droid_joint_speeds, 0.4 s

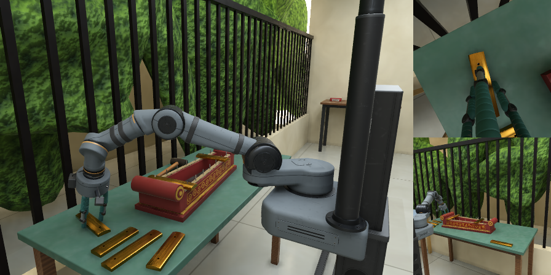R joints -36 7 61 56 -36 57 11, 718 309 23, 36 -10 -93, 23 -95 19, 53. Torso joints 629. Base. Camera -95 873 526, 50 -83 -24, -86 -51 -1

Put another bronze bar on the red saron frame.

[0.01, -0.02, -0.11, 0.00, -0.01, 0.12, -0.08, 0.69, 0.000, 0.000, 0.000, 0.000]
